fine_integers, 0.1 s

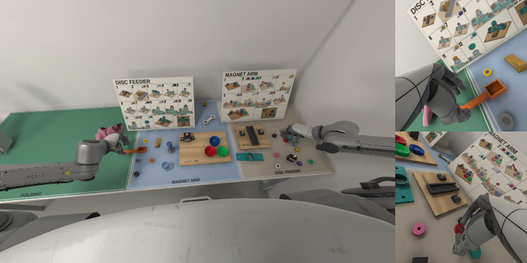R 434 -526 54, -1 0 -100, 87 50 -1, 10, tips 17 33 122, 18 70 123, 7 48 68, -11 46 61. L 465 354 52, 0 0 -100, -100 -7 0, 39, tips 14 -23 134, 26 -78 135, 7 -79 135, -11 -43 72. Base. Head -5 57. Camera 123 -7 694, 54 -5 -84, -9 -100 0
43369,-52571,5421,-15707,-27163,76,979,1684,3304,12163,1826,6975,12310,705,4831,6826,-1083,4587,6056,46517,35416,5206,-22923,21445,15,3912,1407,-2312,13399,2575,-7828,13530,670,-7861,13489,-1078,-4349,7173,0,0,0,-875,9944

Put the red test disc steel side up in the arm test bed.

44323,-48579,6533,-15660,-27158,56,0,1666,3824,12017,1816,6446,12106,706,4836,6815,-1080,4559,6034,46531,35419,5193,-22922,21444,13,3938,1404,-2283,13482,2580,-7864,13534,671,-7868,13486,-1079,-4423,7127,-3,-3,-4,-865,9940
